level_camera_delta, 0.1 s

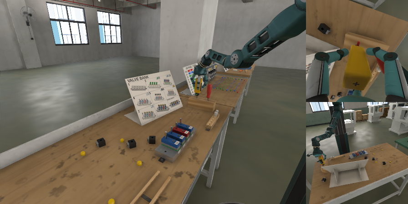R 342 329 1112, 1 100 1, 65 0 -76, 52, tips 0 -34 151, 31 18 152, -29 17 152. Base. Camera 493, 0 38 93, 100 -1 0

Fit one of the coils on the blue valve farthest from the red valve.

R500500500500500500513t500493501i504503501m494504501 B500500500
